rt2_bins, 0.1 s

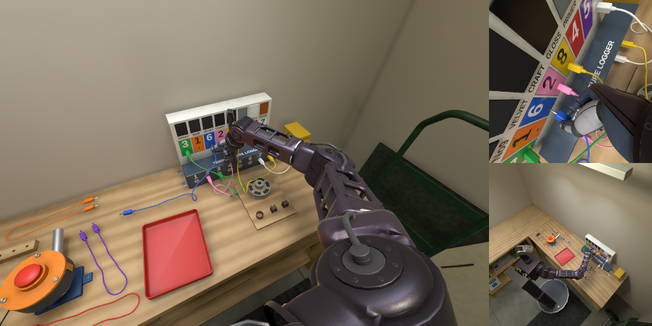R 628 -283 130, 63 60 -50, 6 -67 -74, 3, tips 13 27 104, 13 48 105, 5 38 53, -8 36 47, -18 35 43. Base. Head -37 46. Camera 115 -24 638, 56 -43 -71, -60 -80 1

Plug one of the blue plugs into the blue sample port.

0 129 128 127 129 130 129 255 128 128 128 128 128 128 128 128 128 128 128 128 128 128 128 128 128 128 128 128
